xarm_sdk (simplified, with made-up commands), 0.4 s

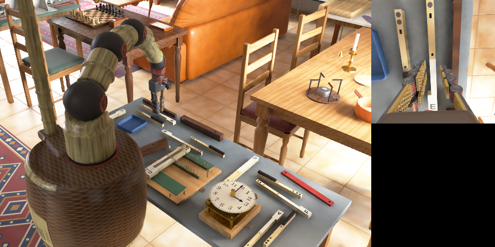R 640 467 44, 0 0 -100, 99 15 0, 28. Base. Camera -385 -969 1095, 54 64 -54, 77 -64 2
arm.set_servo_cartesian([639.8, 467.3, 44.2, 179.9, 0.2, 98.4])
arm.set_gripper_position(181)
base.move(0.0, 0.0, 0.0)

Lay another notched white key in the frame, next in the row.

arm.set_servo_cartesian([639.1, 466.7, 28.1, 179.8, 0.2, 98.4])
base.move(0.1, 0.0, 0.0)
